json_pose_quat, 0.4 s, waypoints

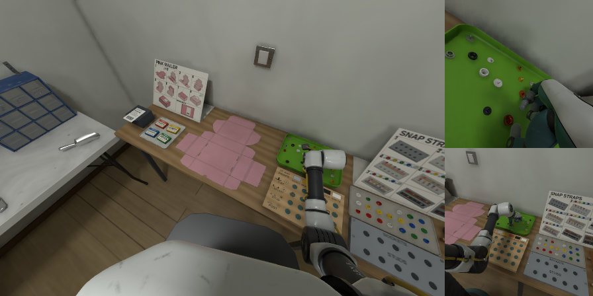R 544 -369 826, 0 0 -100, 88 -47 0, 13, tips 18 27 107, 17 67 108, 6 44 74, -10 40 66, -21 39 60. Base. Camera 69 11 1498, 58 13 -80, 20 -98 0
{"arm": {"position": [0.544, -0.369, 0.826], "rotation": [0.001, -0.857, -0.515, 0.001], "gripper": 0.013, "thumb": [0.018, 0.027, 0.107], "index": [0.017, 0.067, 0.108], "middle": [0.006, 0.044, 0.074], "ring": [-0.010, 0.040, 0.066], "little": [-0.021, 0.039, 0.060]}, "base": [0.000, 0.000, 0.000]}

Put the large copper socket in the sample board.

{"arm": {"position": [0.544, -0.365, 0.800], "gripper": 0.014}}
